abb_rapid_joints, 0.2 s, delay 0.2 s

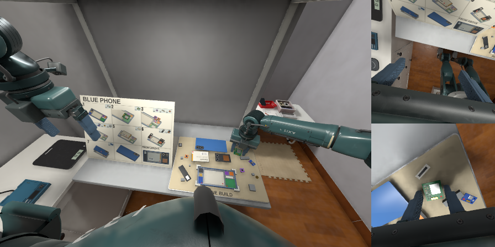R joints 78 39 -100 86 -99 72 -113, 497 -203 22, 0 0 -100, -30 -96 0, 44. L joints 102 83 -73 131 -68 110 -127, 290 324 306, 1 -1 -100, 0 -100 1, 110. Torso joints 467. Base. Camera 112 10 541, 73 9 -68, 13 -99 0
T_ROB_R: MoveAbsJ [77.7,38.8,-99.8,86.3,-99.0,72.0,-113.0], vmax, fine, tool0;
T_ROB_R: g_MoveTo 43.6;
T_ROB_L: MoveAbsJ [102.4,82.8,-72.7,131.1,-68.5,110.3,-127.4], vmax, fine, tool0;
T_ROB_L: g_MoveTo 110.0;
Set_torso [467.5];
Set_base [0.0,0.0,0.0];

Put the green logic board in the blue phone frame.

T_ROB_R: MoveAbsJ [77.6,38.5,-99.8,85.9,-98.8,72.2,-113.2], vmax, fine, tool0;
T_ROB_R: g_MoveTo 33.5;
T_ROB_L: MoveAbsJ [102.4,82.8,-72.7,131.1,-68.4,110.3,-127.4], vmax, fine, tool0;
Set_base [-0.1,0.0,0.0];
